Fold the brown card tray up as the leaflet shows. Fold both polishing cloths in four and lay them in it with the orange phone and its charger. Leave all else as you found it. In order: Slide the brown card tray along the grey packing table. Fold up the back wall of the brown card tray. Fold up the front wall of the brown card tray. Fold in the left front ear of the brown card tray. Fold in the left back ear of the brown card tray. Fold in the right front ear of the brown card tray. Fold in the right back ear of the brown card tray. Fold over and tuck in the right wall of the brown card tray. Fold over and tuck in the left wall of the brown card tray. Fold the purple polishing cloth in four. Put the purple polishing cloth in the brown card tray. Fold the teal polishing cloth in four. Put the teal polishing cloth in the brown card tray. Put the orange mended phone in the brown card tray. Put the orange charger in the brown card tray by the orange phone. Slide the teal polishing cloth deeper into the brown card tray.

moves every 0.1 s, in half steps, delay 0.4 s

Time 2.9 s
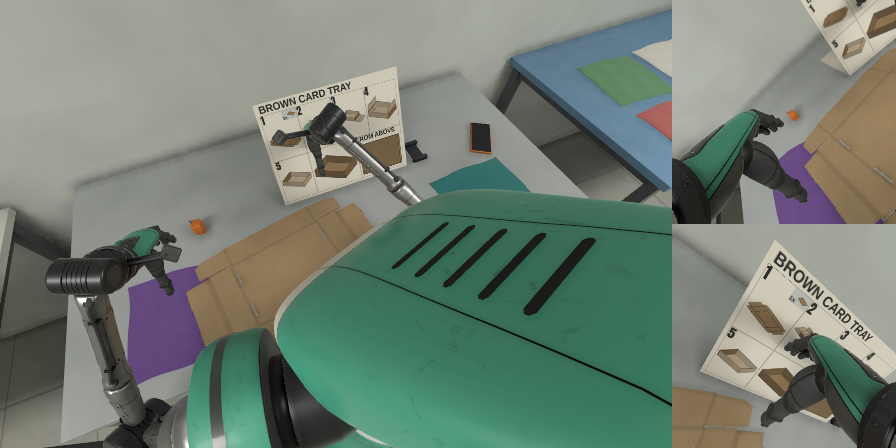C559 R481656405500600500473500596096t515488623i521606624m504606625r487607622l472604602e553648344 L408642322500600500527500404096t515512623i521394624m504394625r487393622l472396602e410659246

hold
E491499
E467496
E432492
E398488
E373485
E364484
E371485
E395488
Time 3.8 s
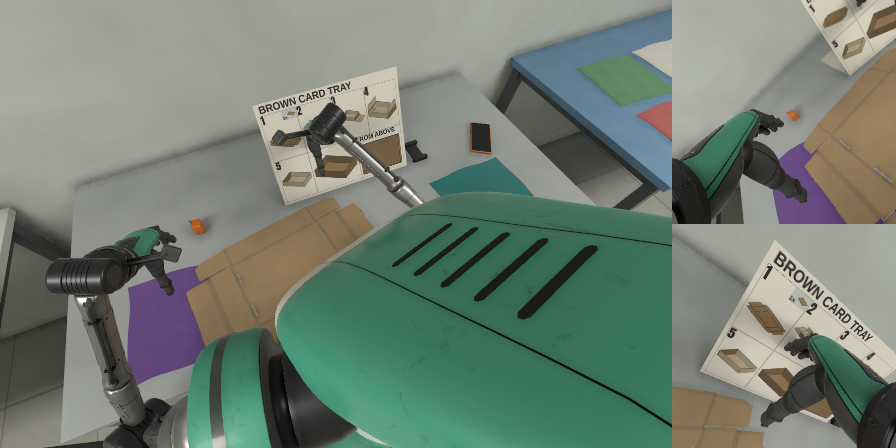C559 R481656405500600500473500596096t515488623i521606624m504606625r487607622l472604602e553648344 L408642322500600500527500404096t515512623i521394624m504394625r487393622l472396602e410659246

E431492
hold
hold
hold
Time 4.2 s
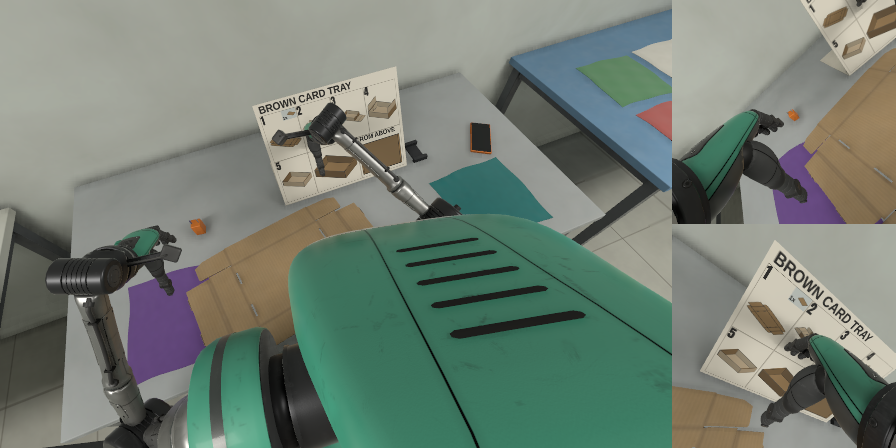C559 R481656405500600500473500596096t515488623i521606624m504606625r487607622l472604602e553648344 L408642322500600500527500404096t515512623i521394624m504394625r487393622l472396602e410659246

hold
hold
hold
R521496493e525502504
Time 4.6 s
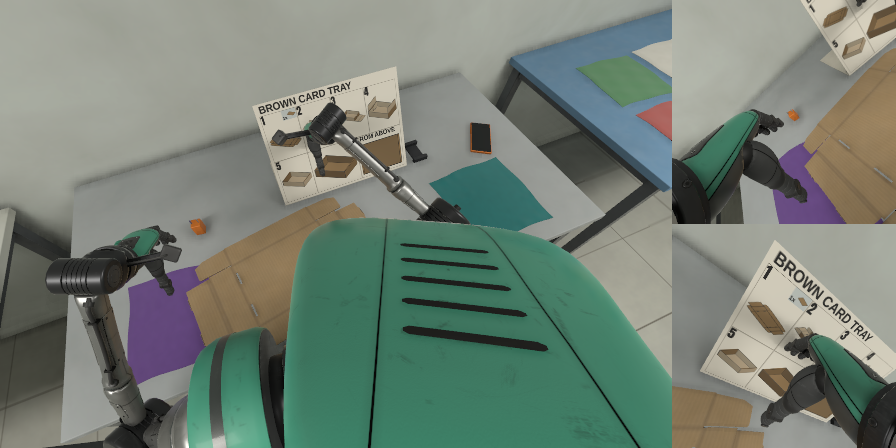C559 R481656405500600500473500596096t515488623i521606624m504606625r487607622l472604602e553648344 L408642322500600500527500404096t515512623i521394624m504394625r487393622l472396602e410659246

R544494483e550504510
R561490478e573502515
R569490473e576504508
R578488471e573510499
R584490466e569518489
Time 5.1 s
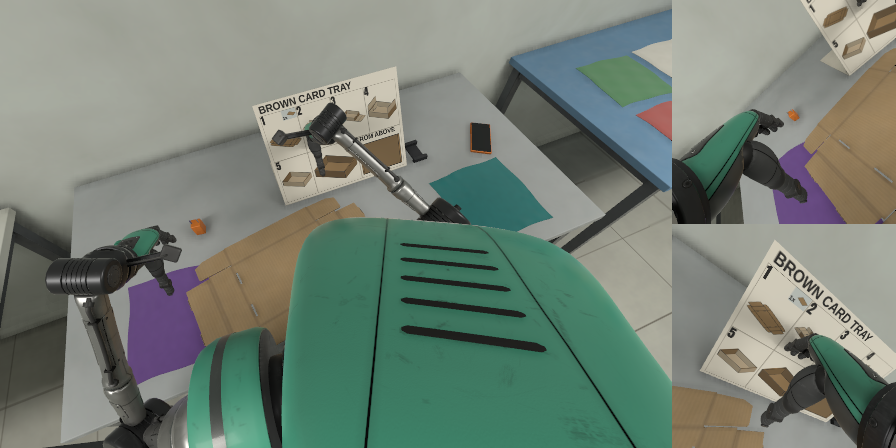C559 R483655404500600500473500596096t515488623i521606624m504606625r487607622l472604602e558649345 L408642322500600500527500404096t515512623i521394624m504394625r487393622l472396602e410659246

R590488466e570520485
R596486465e574516480
R599486462
R601486462
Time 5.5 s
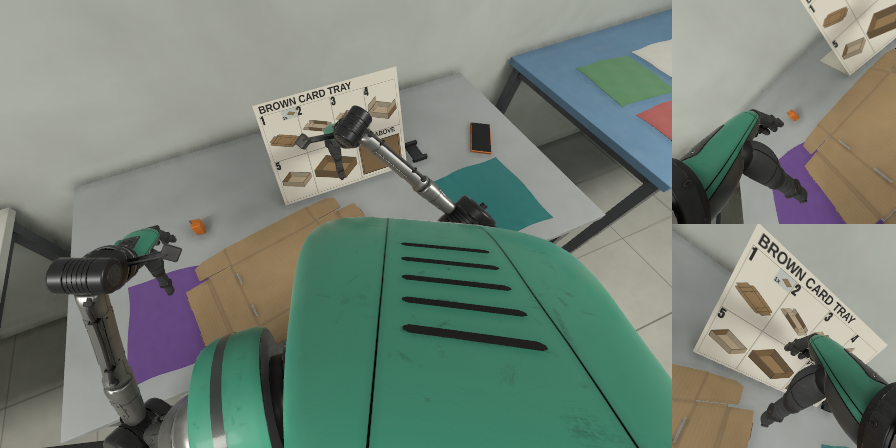C559 R498653399499600501473499596096t515488623i521606624m504606625r487607622l472604602e573651345 L408642322500600500527500404096t515512623i521394624m504394625r487393622l472396602e410659246

R601486462
R601486462e601484470
R601486462e624454466
R600486464498502498500e635434456
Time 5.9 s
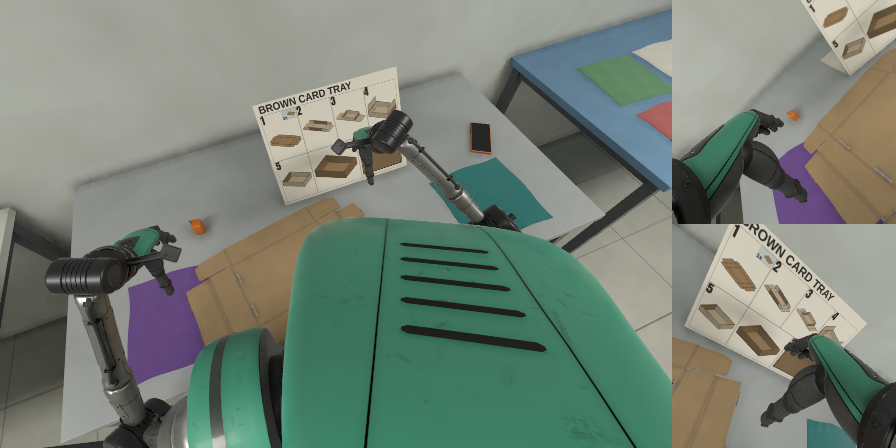C559 R517651391499600501473499596096t515488623i521606624m504606625r487607622l472604602e588654340 L408642322500600500527500404096t515512623i521394624m504394625r487393622l472396602e410659246

R596484465e615442443
R590486466
R580488469
R573490472
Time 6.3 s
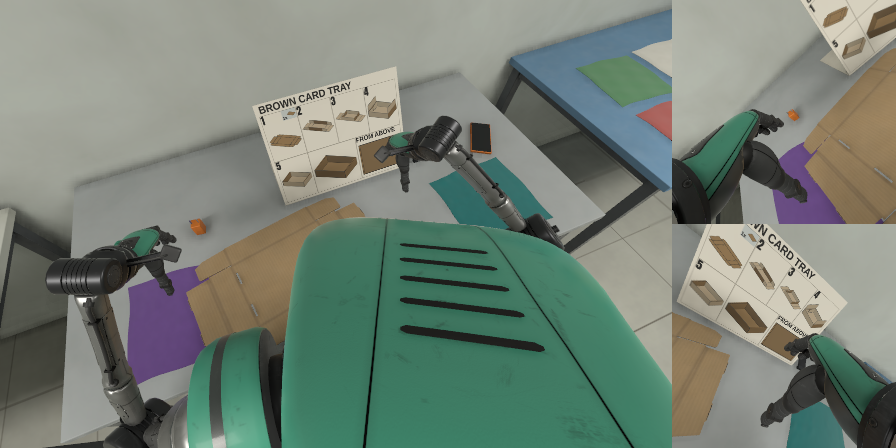C559 R537648384500600501473499596096t515488623i521606624m504606625r487607622l472604602e612648332 L408642322500600500527500404096t515512623i521394624m504394625r487393622l472396602e410659246

R563490476
R553492479
R533494489
R514498496
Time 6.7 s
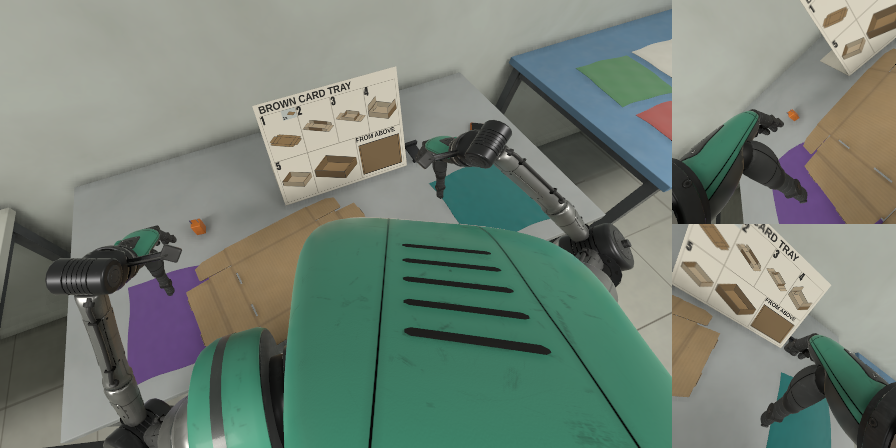C559 R556645376500600500474500596096t515488623i521606624m504606625r487607622l472604602e628641318 L408642322500600500527500404096t515512623i521394624m504394625r487393622l472396602e410659246

hold
R500500500500500500500
hold
hold
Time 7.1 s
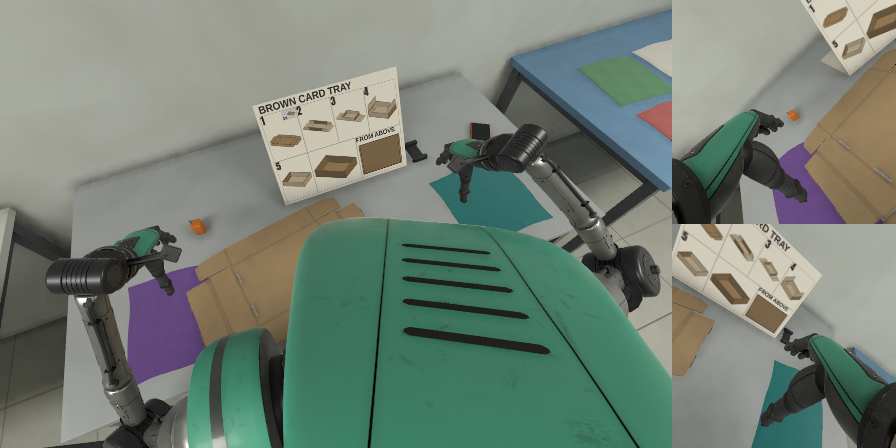C559 R564644373500600500474500596096t515488623i521606624m504606625r487607622l472604602e630643312 L408642322500600500527500404096t515512623i521394624m504394625r487393622l472396602e410659246

R500500500 B499500501
B493500510
B483500527
B471499545
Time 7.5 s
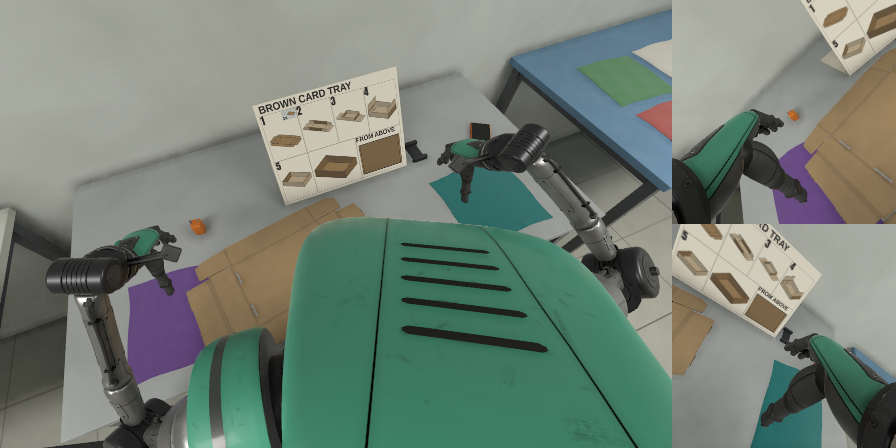C559 R564644373500600500474500596096t515488623i521606624m504606625r487607622l472604602e630643312 L408642322500600500527500404096t515512623i521394624m504394625r487393622l472396602e410659246

B463498558
B459497563
B461498560
B468499550
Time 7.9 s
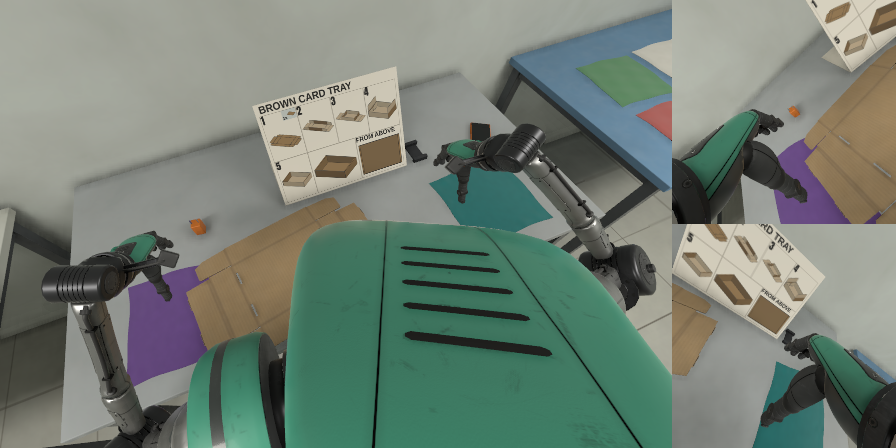C559 R559645372500600500469500595096t515488623i521606624m504606625r487607622l472604602e628643313 L406642313500600500531500405096t515512623i521394624m504394625r487393622l472396602e413659233

L500500506 B479499533
B491499515
hold
hold
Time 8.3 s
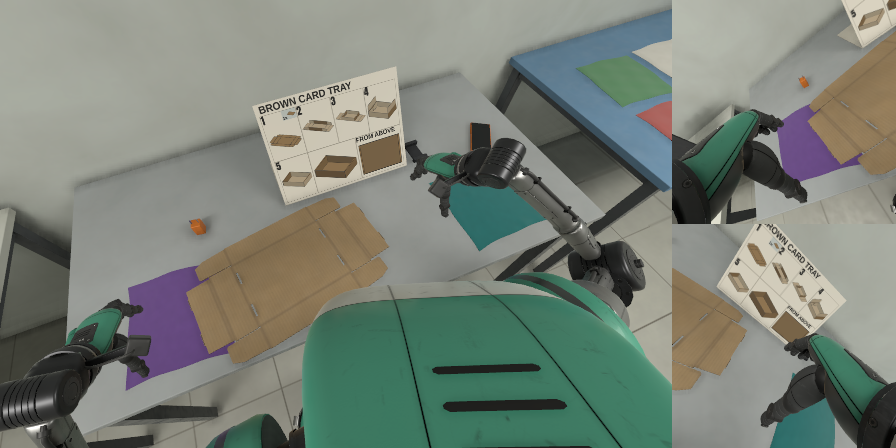C559 R544644359500600500452500588096t515488623i521606624m504606625r487607622l472604602e623643315 L405641273499600501548501412096t515512623i521394624m504394625r487393622l472396602e424659201

hold
hold
hold
hold
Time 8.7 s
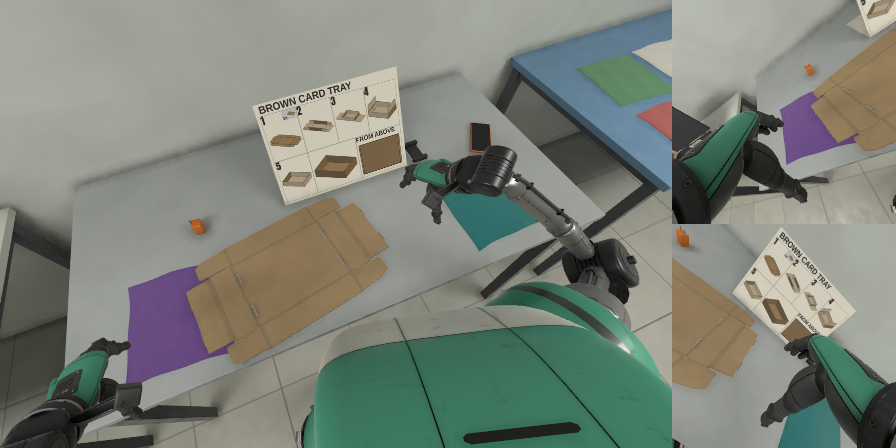C559 R542645359500600500450500586096t515488623i521606624m504606625r487607622l472604602e622643316 L405642269500600500550501414096t515512623i521394624m504394625r487393622l472396602e426659197

hold
E504500
E524500
E554500
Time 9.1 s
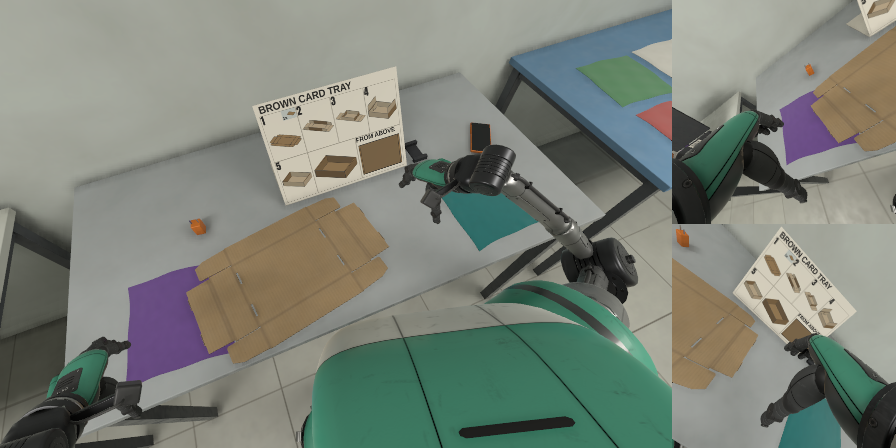C559 R542644358500600500450500586096t515488623i521606624m504606625r487607622l472604602e622643316 L405641269499600500550501414096t515512623i521394624m504394625r487393622l472396602e426659197

E581500
E592500
E578500
hold
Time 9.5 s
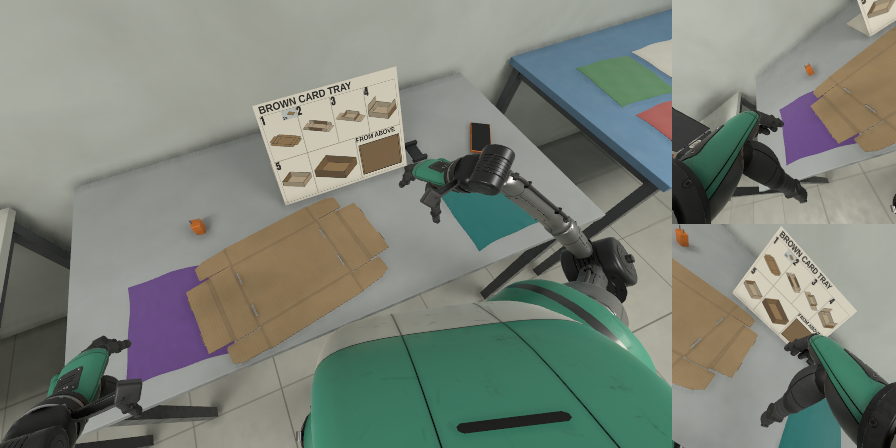C559 R542644359500600500450500586096t515488623i521606624m504606625r487607622l472604602e622643316 L405642269500600500550500414096t515512623i521394624m504394625r487393622l472396602e426659197

hold
hold
hold
hold
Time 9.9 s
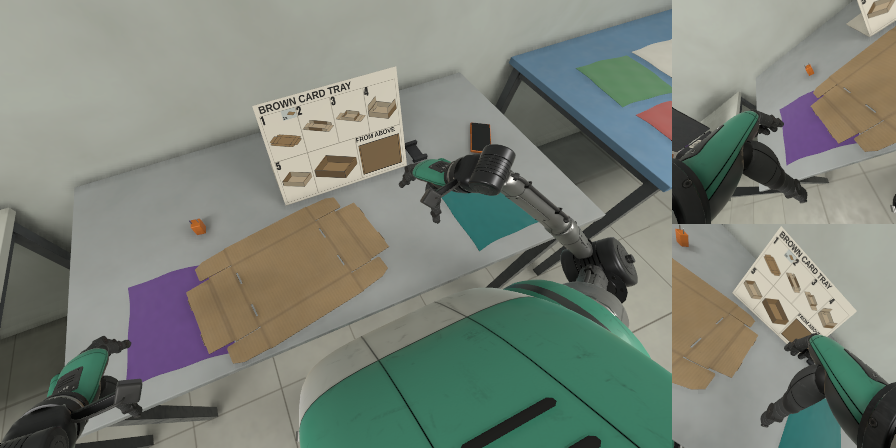C559 R542644359500600500450500587096t515488623i521606624m504606625r487607622l472604602e622643316 L405642269500600500550500414096t515512623i521394624m504394625r487393622l472396602e426659197

hold
hold
hold
Ri498500500m500487500r500495501
Ri496500500m500461491r500472499l501485506
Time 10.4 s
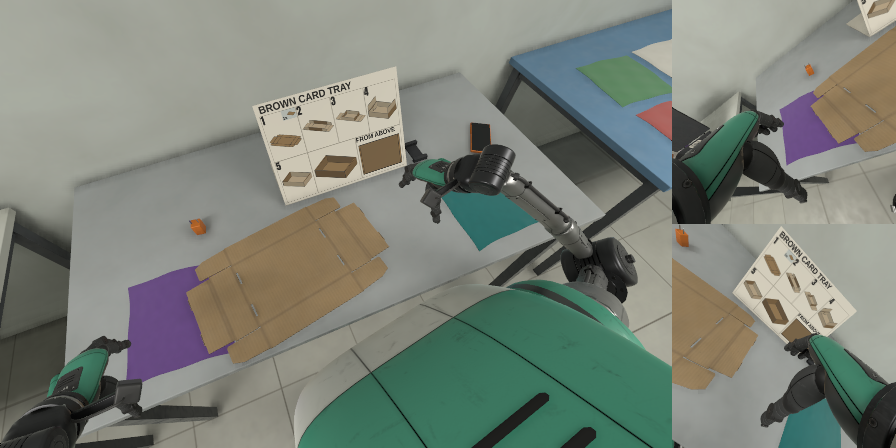C559 R542644359500600500450500587096t515488623i521606624m504606625r487607622l472604602e622643316 L405642269500600500550500414096t515512623i521394624m504394625r487393622l472396602e426659197

Ri495500500m501443468r501440477l505454502
Rm502453454r502441452l507437478
Ri498500500m502477460r505466447l506453454
Rr503492468l504481457
Rm501499493r500500489l500500479
Rm500500498r500500497l500501493
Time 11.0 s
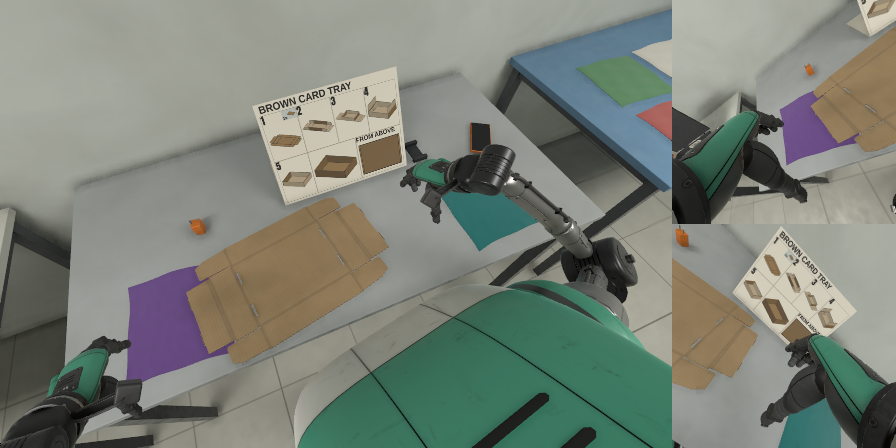C559 R542644359500600500450500587078t515488623i517605624m505556606r485559611l473572609e622643316 L405642269500600500550500414096t515512623i521394624m504394625r487393622l472396602e426659197

R497502498t500504501i500496501 L502502504500502500500t500496501i500504501m500504500r500505500l500503502
R489508491t500510501i500490501l501500498 L508510514500508500500t500490501i500510501m500510500r500510500l500507504e498490485
R480516483500498500500t500511501i500489501 L516516524500516500500t500489501i500512501m500512500r500512500l500509504e496480472
R474520478500496500500t500512500i500487497 L521522531500520500500t500487500i500512500m500512500r500512500l501509504e493476468
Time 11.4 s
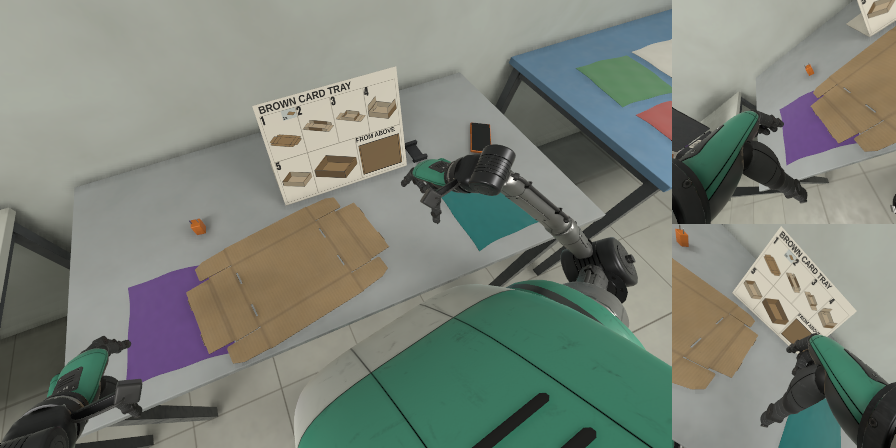C559 R542644359500600500450500587072t515488623i516605624m506544575r490540567l478539562e622643316 L405642269500600500550500414096t515512623i521394624m504394625r487393622l472396602e426659197

R474522477t500511495i500487489 L524526535500522500500t500488500i500511500m500512500r500512500l501508503e493478477
R480516483500498500500t500512488i500486483 L526530539500524500500t500488500i500511500m500512500r500512500l500509502e494488490
R488508493t501512483i501490486 L524524538501524498500t500495500i500502500m500501500r500506500
Rt500509487i500497493 L515514523t501483499i500508500m500504500r500505500l500507501
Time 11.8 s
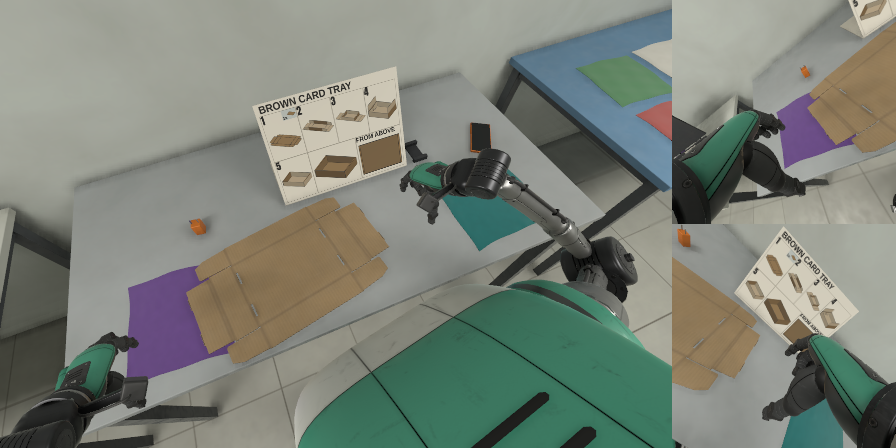C559 R539647356500600500449500586056t515498624i516594625m506544575r490540566l479539560e622643316 L407644273499600500544500410082t515502624i521406626m504404625r488404622l472404606e425656192

Rt500505493i500498498 Lt500498500i500503500m500504500
Rt499503499i500497499m500500499r500500499 L501500498502500501500t500490499i500506499m500505499
Rt500501499i500499500m500500499r499500500 Lt499505500i500500499m500503500l500501500
Rm500499500 Li500499500
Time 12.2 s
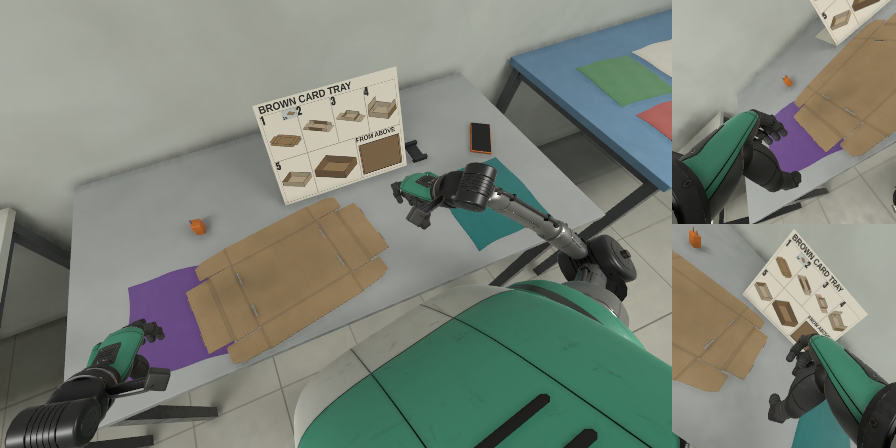C559 R536649354500600500448500585032t516514611i516577608m506544575r490540566l479539560e621643317 L412649280500600499529500404060t515490624i521416626m504414625r488416622l472414609e423654192

R500496500 L500496500
R501484498e501484498 L500484500t500502500e499484497
R501466498e503464495 L500464500e499464495
R503448499m500501500e503446495 L501448498502500501500e500444493
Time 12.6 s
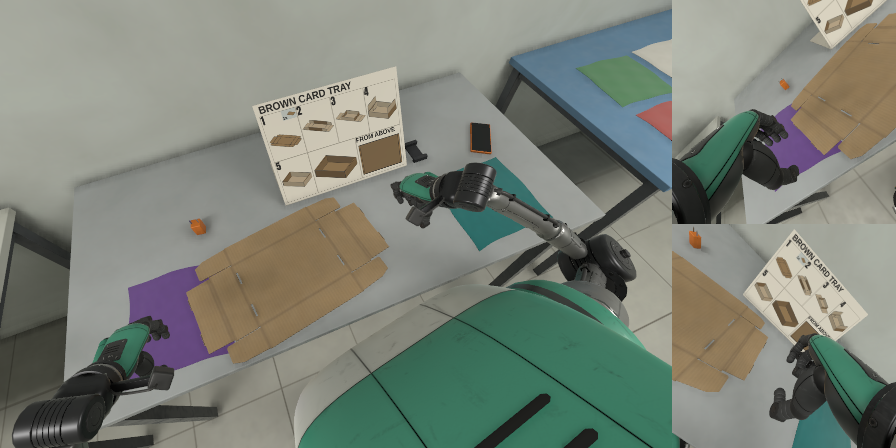C559 R536649354500600500448500585027t516518607i516575607m506544574r490540566l479539560e621643317 L412649280499600500529500404048t515483624i521421625m504419625r488419622l473417610e424654192

R501442498e504442498 L501442498e497440493
R501444498e503444499 L501444498e496440495
R499450502e501448498 L499450502e498444496
R499456502e503450495 L499458502e501448494
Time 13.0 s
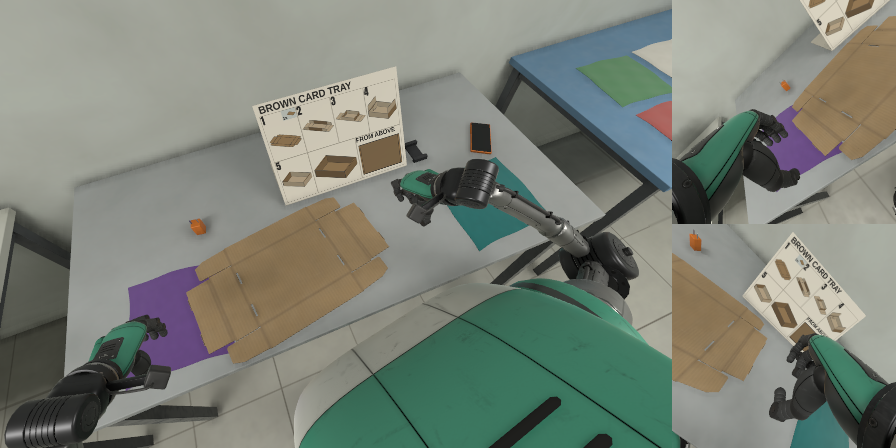C559 R536645354500600500448500585027t516518606i516576608m506543574r490540566l479539560e621637317 L412644280499600500529501404052t515487624i521419625m504419625r488419622l472417609e423648191

R499462502e505452491 L499464502e504450493
R500476500e507458488 L500476500498500499500e508458491
R500492500 Le506478494
hold
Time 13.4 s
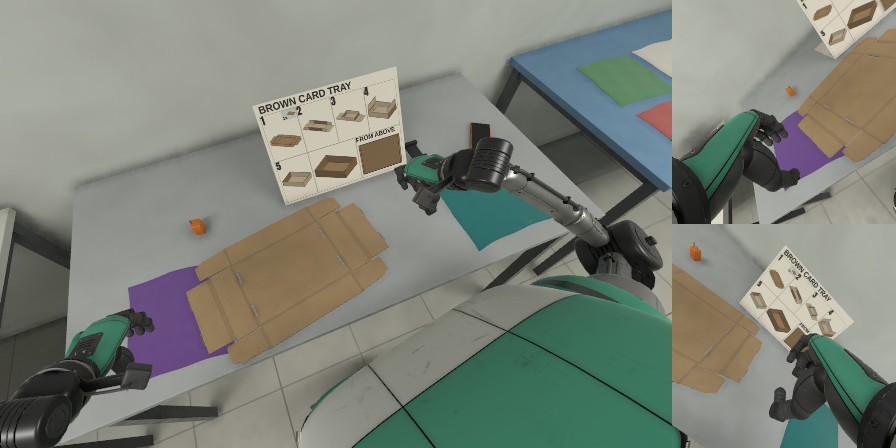C559 R536633353500600500448500585027t516518606i516576608m506544574r490540566l479539560e621625317 L412633280499600501529501404052t515487624i521419625m504420625r488419622l472417609e423636190

hold
hold
hold
R482518494500498500500 L507516516500506500500
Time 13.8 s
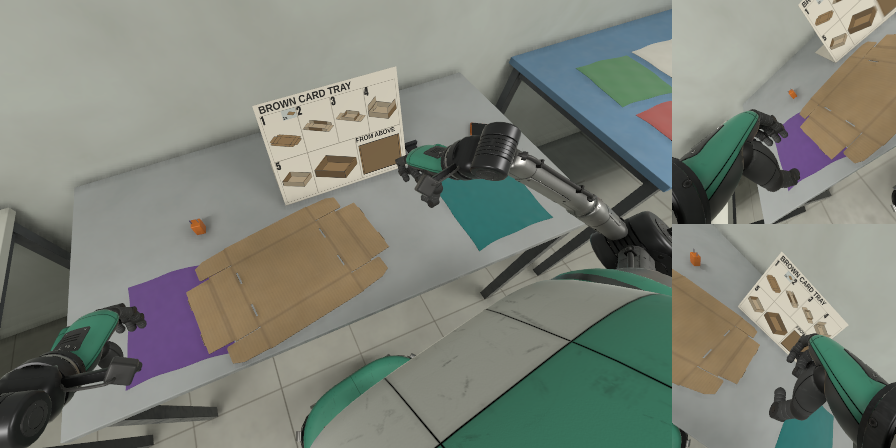C559 R536630353500600500448500585028t516518606i516576608m506544574r490540566l479539560e622620315 L412630280500600500529500404052t515487624i521419625m504420625r488419622l472417609e424631189

R465540489 L515536534500514500500
R454554487500496500500 L517548545500518500500
R453556489 L516548547502518501500
R454554487500496500500 L516548547503516499500
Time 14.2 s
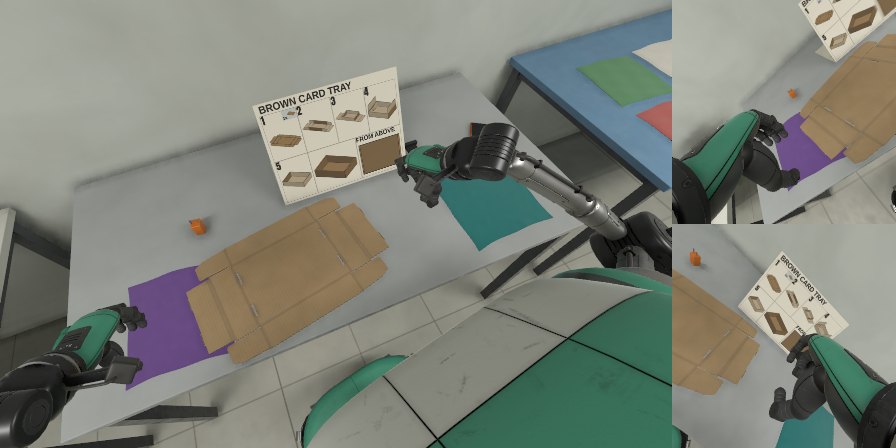C559 R535630354500600500448500585028t516518606i516576608m506544574r490540566l479539560e622621315 L412630280500600500528500404052t515487624i521419625m504420625r488419622l472417609e424631189

R455554485500496500500 L517546545503516499500
R455552485 L519546546502518501500
R454554487502496501500 L519548546500518500500
R454554487 L516548547500518500500
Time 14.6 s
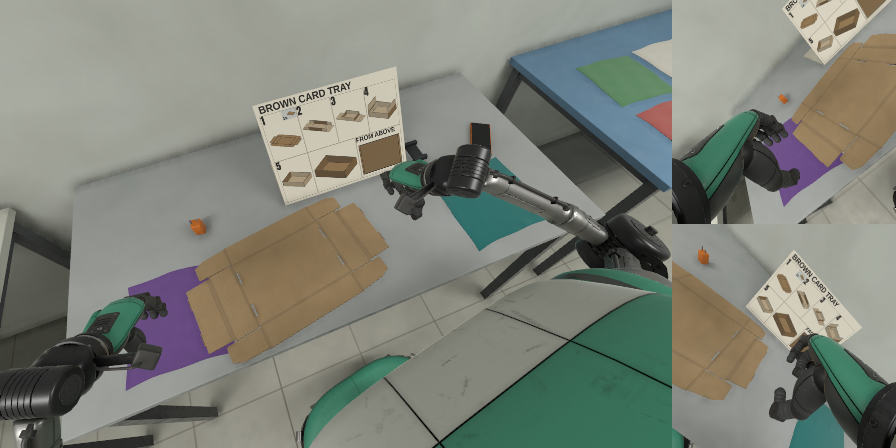C559 R525642351500600500445501584028t516518606i516576608m506544574r490540566l479539560e616626316 L416641290500600500515500401052t515487624i521419625m504420625r488419622l472417609e423632192

R454554487500496500500 L517546545503516499500
R455552485 L517546545503516499500
R458552484500496500500 L518546543502518501500
R466546475502500501500 L523544539502522501500
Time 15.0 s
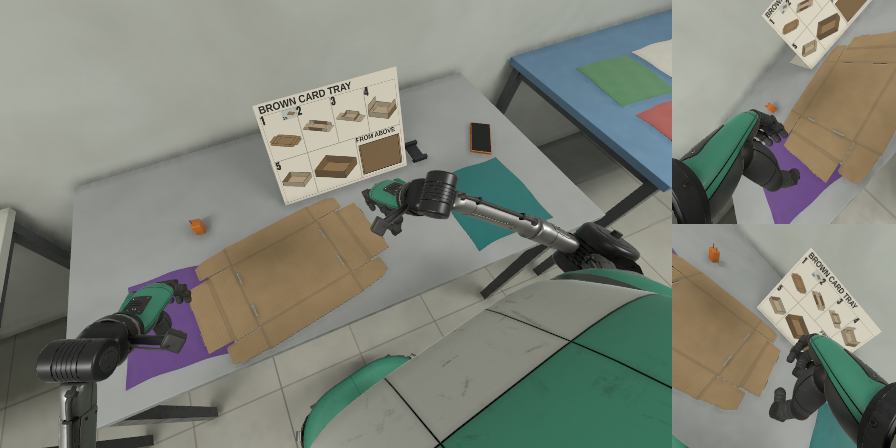C559 R517652348500600500443500583028t516518606i516576608m506544574r490540566l479539560e610633316 L419649298500600499505499400052t515487624i521419625m504420625r488419622l472417609e423634199

R474538466502502504500 L529540533500526500500
R480534460504504505500 L529536529501528498500
R481534458505502503500 L529536529503528499500
R481534458503502502500 L529536529502528501500
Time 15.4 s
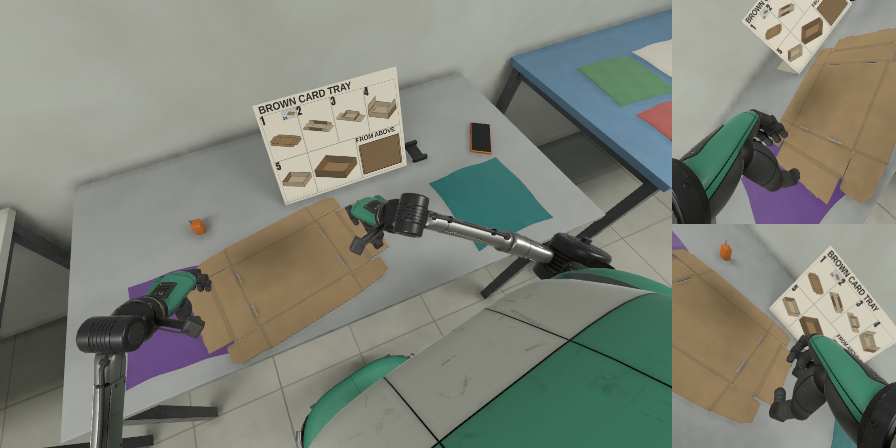C559 R508663345501600500442501581028t516518606i516576608m506544574r490540566l479539560e603639314 L423659308500600500492500400052t515487624i521419625m504420625r488419622l472417609e425638205

R481536458503504502500 L529538529500528500500
R480536460503504502500 L529536529500528500500
R480536460503504502500 L529536529501528498500
R480534460503504502500 L529536529502526501500
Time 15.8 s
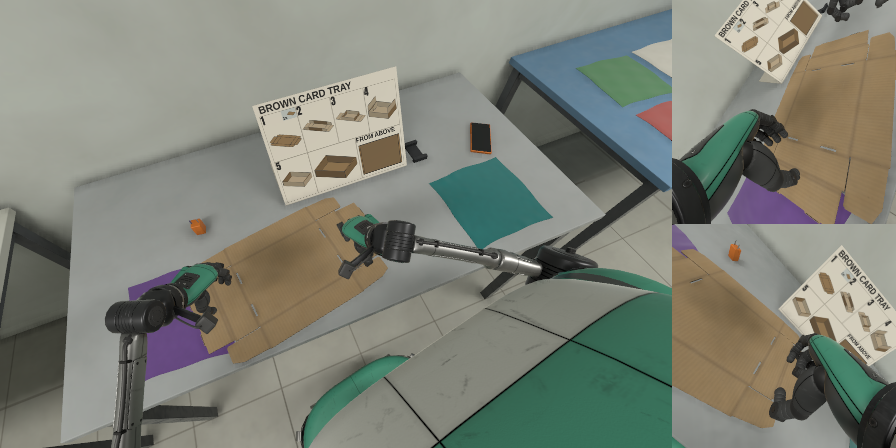C559 R504670337499600502443497582028t516518606i516576608m506544574r490540566l479539560e601644310 L429667314500600500473500404052t515487624i521419625m504420625r488419622l472417609e426640212

R481534458505502503500 L529536529502526501500
R481534458505502503500 L529538529500528500500
R480534460503504502500 L528536531501528498500
R480534460503504502500 L528536531501528498500
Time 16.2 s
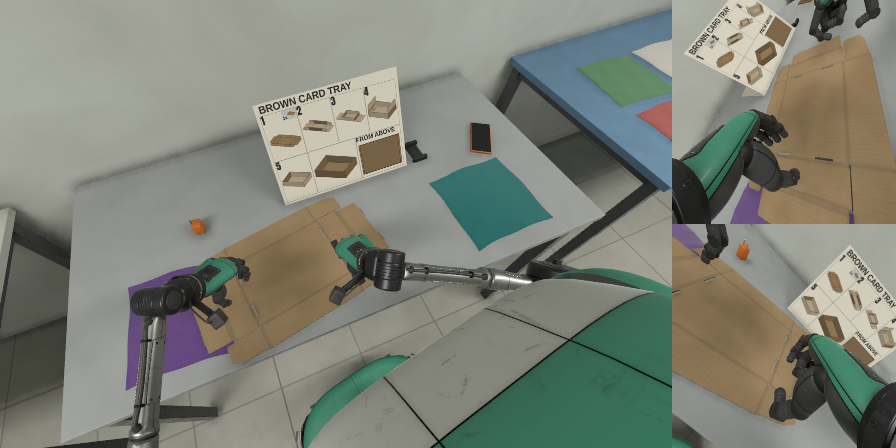C559 R499677329497600505446495584028t516518606i516576608m506544574r490540566l479539560e598648305 L435675320501600500454500411052t515487624i521419625m504420625r488419622l472417609e428642219

R480532463503504502500e485516482 L528534528502526501500
R488522474 L519522516502518501500
L508508507
L500500500500500500500
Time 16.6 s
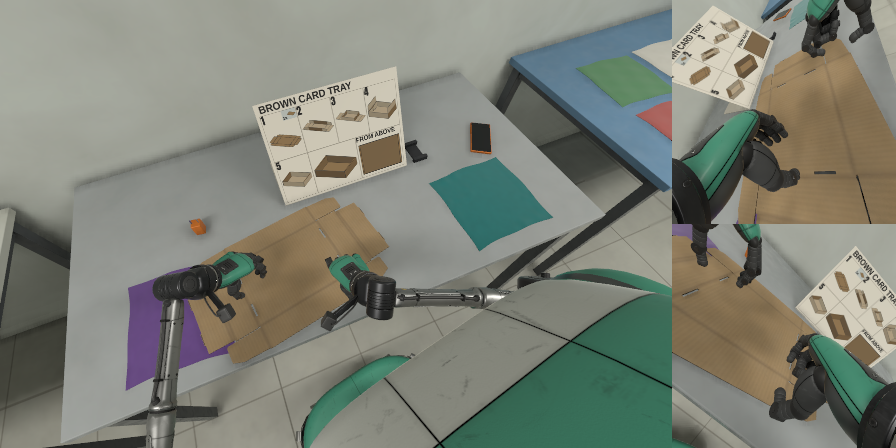C559 R495684321496600508448491585028t516518606i516576608m506544574r490540566l479539560e594653299 L440683326501600500438500422052t515487624i521419625m504420625r488419622l472417609e431643228

hold
hold
hold
hold
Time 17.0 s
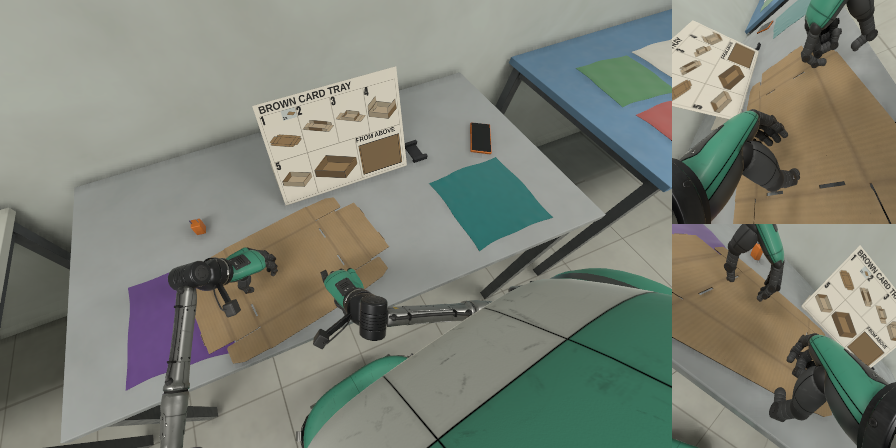C559 R493688317495599509449490586028t516518606i516576608m506544574r490540566l479539560e593654298 L444687329500600500430501429052t515487624i521419625m504420625r488419622l472417609e433643231

R500504500 L503506502
R500512500 L507512504
R501518498 L510516506
R501518498 L512516507
R502516501 L512516507
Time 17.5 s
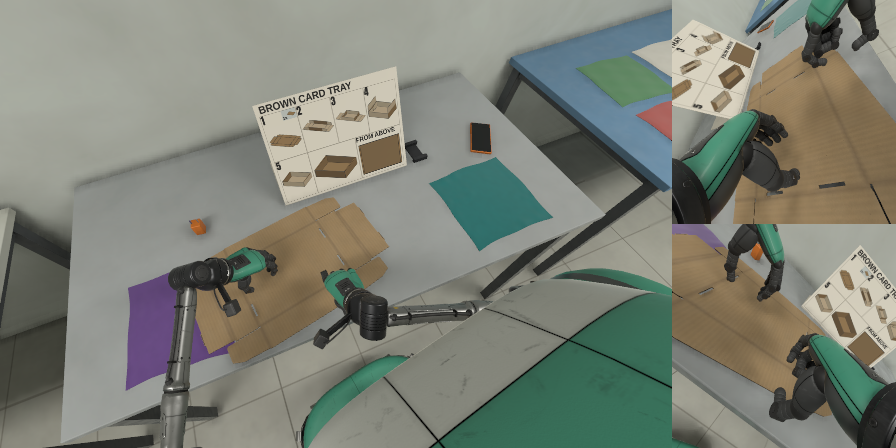C559 R493688317495599509449490586028t516518606i516576608m506544574r490540566l479539560e593654298 L444687329500600500430500428052t515487624i521419625m504420625r488419622l472417609e433644231

R502514501 L511514504
L508508502
hold
R500500500 L500500500
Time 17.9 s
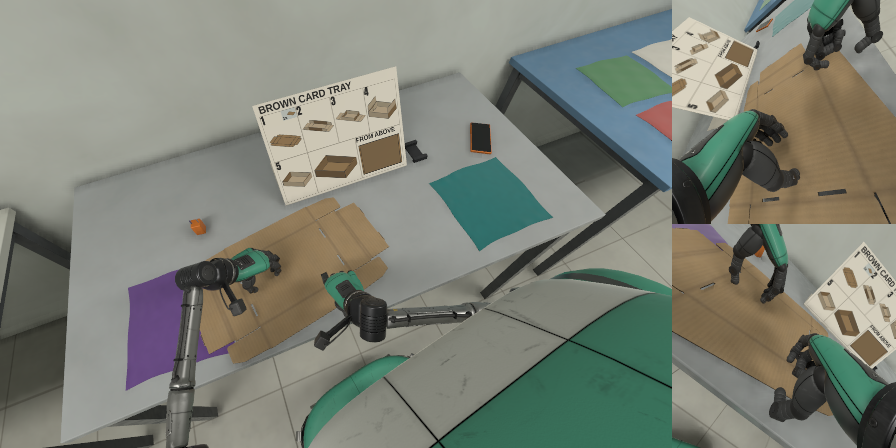C559 R493692317495599509449490586028t516518606i516576608m506544574r490540566l479539560e594654297 L446690331500600500430500428052t515487624i521419625m504420625r488419622l472417609e434644233

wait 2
L500502500
L500506500
L500510500
L500510500
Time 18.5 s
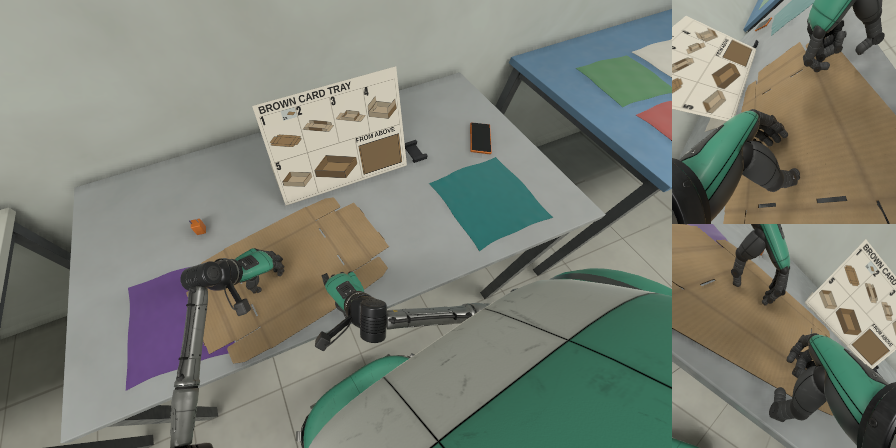C559 R493693317495599509449490586028t516518606i516576608m506544574r490540566l479539560e594654297 L447692331500600500430500428052t515487624i521419625m504420625r488419622l472417609e435645233

hold
hold
R500506500 L500506500
R500510500
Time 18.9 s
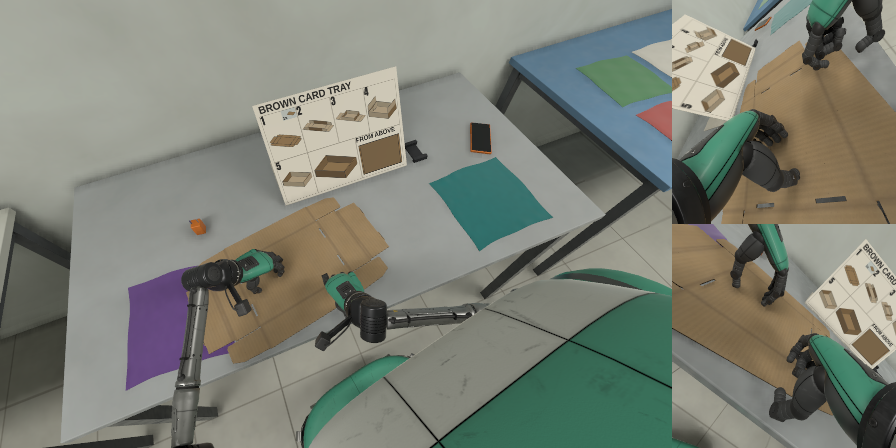C559 R493693317495599509449490586028t516518606i516576608m506544574r490540566l479539560e594654297 L447693331500600500430501428052t515487624i521419625m504420625r488419622l472417609e435645233

R500514500 L500508500
R499514502 L500510500
Lt500499501
hold
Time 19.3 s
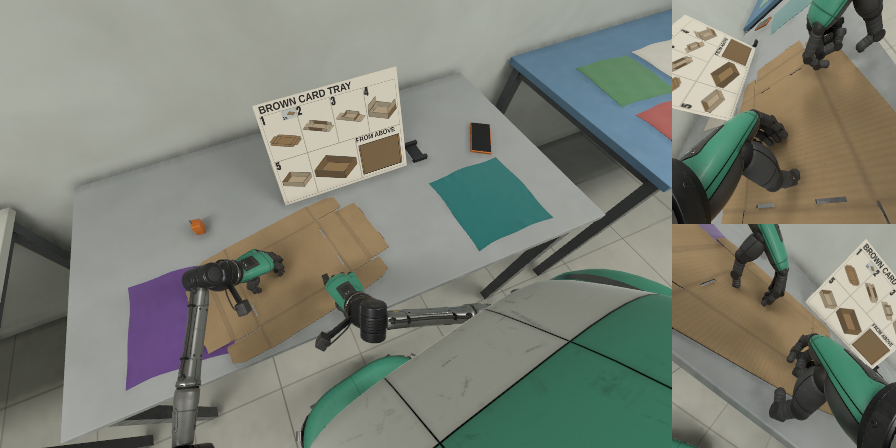C559 R493694317495599509449490586028t516518606i516576608m506544574r490540566l479539560e594654297 L447693331500600500430501428053t515487624i521420625m504420625r488419622l472417609e435645233

hold
R500504500 Lt500498500m500499500
R500508500
hold
